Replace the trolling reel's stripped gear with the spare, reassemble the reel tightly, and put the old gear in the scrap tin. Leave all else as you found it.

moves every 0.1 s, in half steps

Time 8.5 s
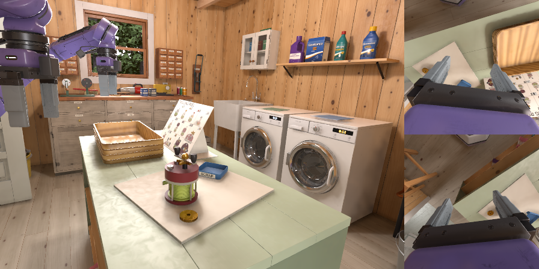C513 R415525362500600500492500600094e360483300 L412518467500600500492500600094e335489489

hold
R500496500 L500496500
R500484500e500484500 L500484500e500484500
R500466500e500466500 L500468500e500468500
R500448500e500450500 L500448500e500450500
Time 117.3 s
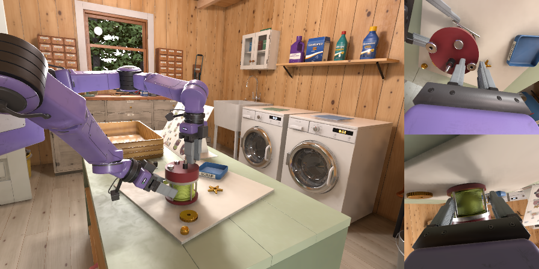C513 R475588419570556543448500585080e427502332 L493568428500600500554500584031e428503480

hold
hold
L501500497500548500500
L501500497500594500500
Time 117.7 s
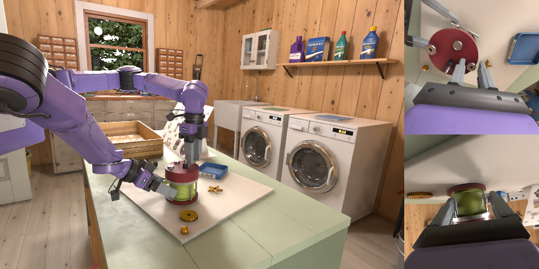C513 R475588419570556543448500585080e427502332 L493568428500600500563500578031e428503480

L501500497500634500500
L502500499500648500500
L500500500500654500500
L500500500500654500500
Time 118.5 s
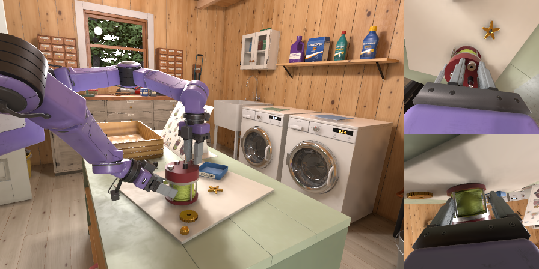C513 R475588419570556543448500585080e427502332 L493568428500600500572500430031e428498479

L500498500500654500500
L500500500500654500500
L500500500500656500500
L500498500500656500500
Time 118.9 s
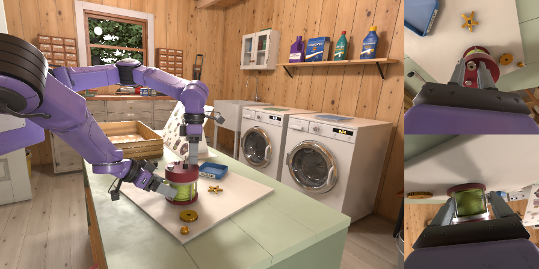C513 R475588419570556543448500585080e427502332 L493568428500600500494500400031e428496478

L500500500500656500500
L500500500500654500500
L500500500500654500500
L500500500500654500500
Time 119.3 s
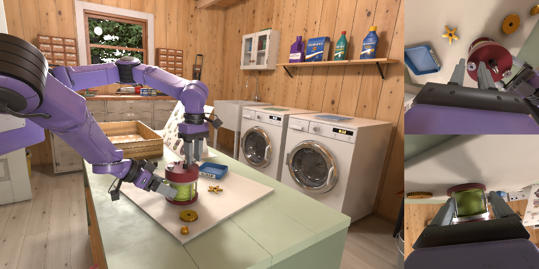C513 R475588419570556543448500585080e427502332 L493568428500600500427500431031e428495478

L499498498500654500500
L500500500500654500500
L500498500500654500500
L500500500501646502500
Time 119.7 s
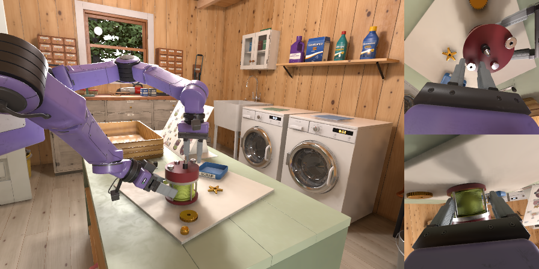C513 R475588419570556543448500585080e427502332 L493568428500600500402500520031e428493478

L500500500501608502500
L502500499500562500469
L501500497500524500500
hold
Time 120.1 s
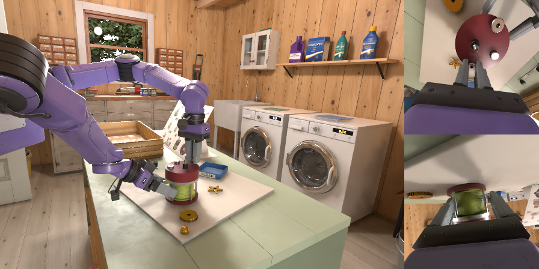C513 R475588419570556543448500585080e427502332 L493568428500600500416500554018e428493477

hold
L500500500500492500500
L500500500500450500500e500510504
L500500500500402500500
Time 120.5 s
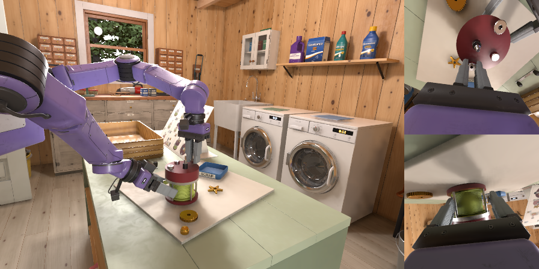C513 R475588419570556543448500585080e427502332 L493568428500600500410500543018e428493477

L500500500500364500500
L500500500500348500500
L499500498500344500500
L499500498500342500500
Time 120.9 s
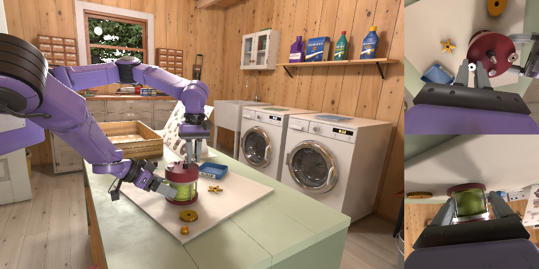C513 R475588419570556543448500585080e427502332 L493568428500600500404500474018e428495478

L500500500500340500500
L500500500500340500500
L500500500500340500500
L500500500500340500500
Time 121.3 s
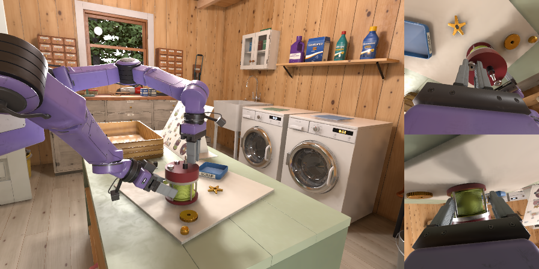C513 R475588419570556543448500585080e427502332 L493568428500600500470500405018e428496478

L500500500500340500500
L500500500500340500500
L500498500500340500500
L500498500500340500500e502516504
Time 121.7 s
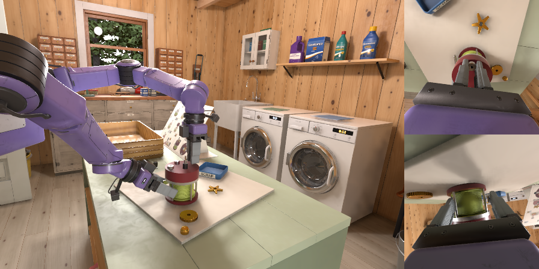C513 R475588419570556543448500585080e427502332 L493568428500600500555500416018e428497479

L500496500500340500500
L500496500500340500500
L500494500500340500500
L499494498501340502500
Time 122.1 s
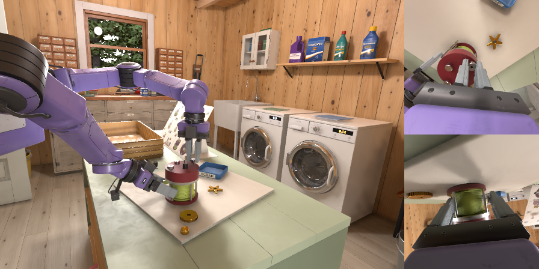C513 R475588419570556543448500585080e427502332 L493567428500600500599500489018e428499480

L499496498501340502500
L499498498501350502500
L499498498500390500500
L500498500500438500500
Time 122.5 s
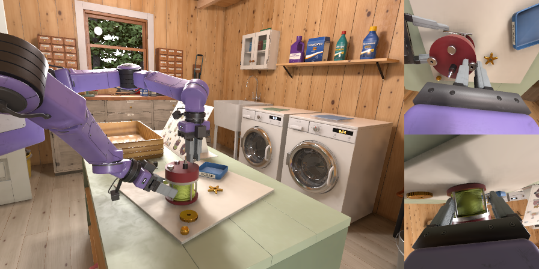C513 R475588419570556543448500585080e427502332 L493567428500600500579500561018e428501480

hold
L500500500
hold
hold
L496474502500508500500
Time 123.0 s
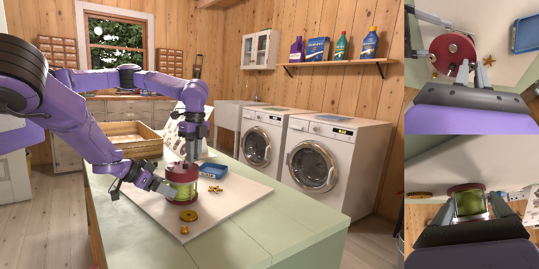C513 R475588419570556543448500585080e427502332 L493567428500600500576500565018e428501480

L490452507500522500500
L478454520500558500500
L462478534500596500500
L452510545500624500500
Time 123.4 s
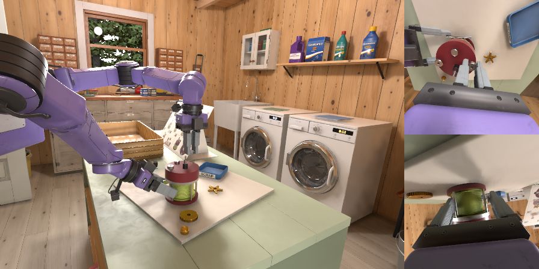C513 R475588419570556543448500585080e427502332 L491561430500600500586500551018e425498483

L447532547500638500500
L445542548500642500500
L445546548500644500500
L443546549500644500500
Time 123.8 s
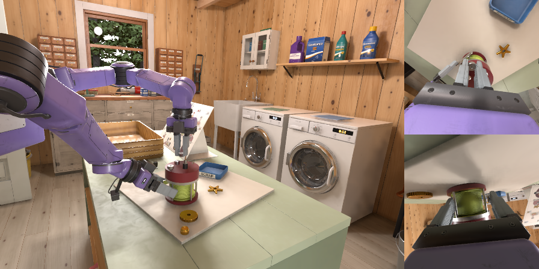C513 R475588419570556543448500585080e427502332 L482567438500600500595500469018e418498491

L443546549501646502500
L443546549501646502500
L445546548500646500500
L443548549500644500500e445522539
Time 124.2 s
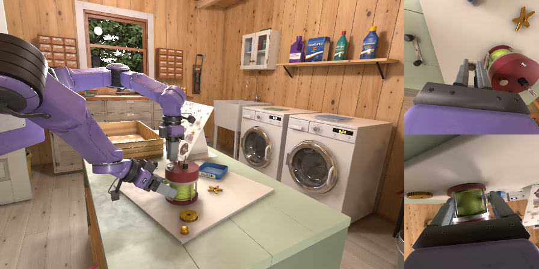C513 R475588419570556543448500585080e427502332 L474573445500600500552500415018e410500498

L444546551500644500500e443526538
L444546551500644500500
L445546548500646500500
L445546548500646500500
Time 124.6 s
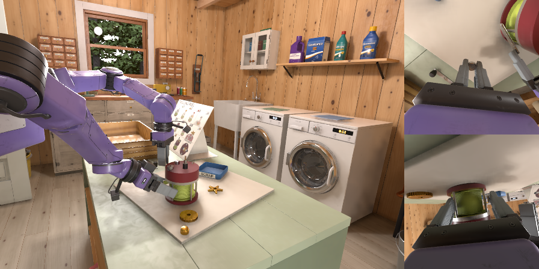C513 R475588419570556543448500585080e427502332 L465581453500600500475500403018e400504504

L446546546500640500500
L456552539500616500500
L466558528501584502500
L480556515501550502500
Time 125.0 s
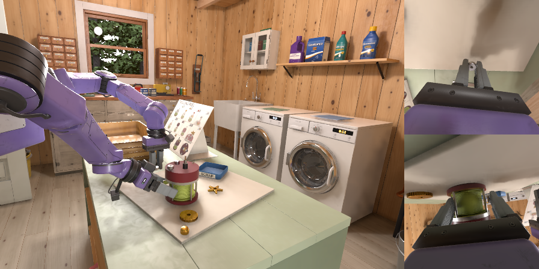C513 R475588419570556543448500585080e427502332 L456590461500600500414500449018e392508508

L490546507
L496530502
hold
hold
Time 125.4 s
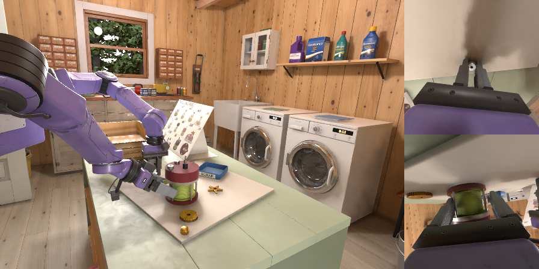C513 R475588419570556543448500585080e427502332 L455596462499600500409499459018e393509507

L500502500
hold
hold
L500502500500500500511
hold
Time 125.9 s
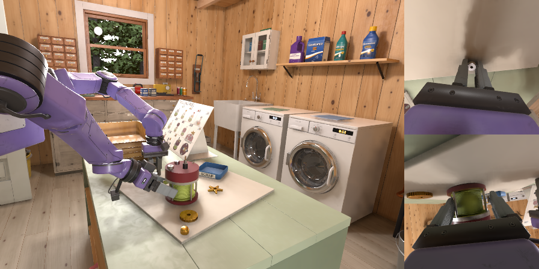C513 R475588419570556543448500585080e427502332 L455596462500600500409500458029e393509507

hold
hold
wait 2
L501466497500504500500
L504430489500514500500
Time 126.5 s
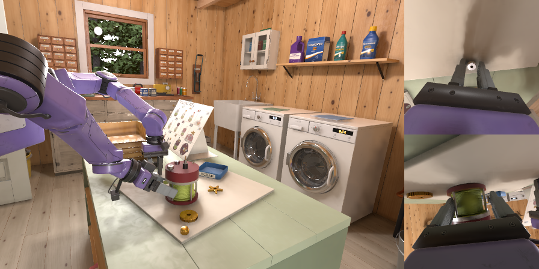C513 R475588419570556543448500585080e427502332 L455594462500600500409500459029e392509507

L516398467500542500500
L526386440500574500500
L538398413500608500500
L544416396500632500500e588446452
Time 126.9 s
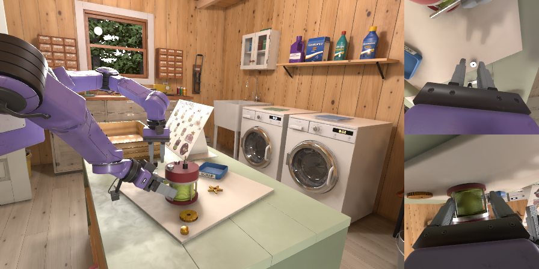C513 R475588419570556543448500585080e427502332 L460577452500600500400500500029e396504506

L548432385500646500500
L551438382500652500500
L550440380500654500500
L552440379498652501500
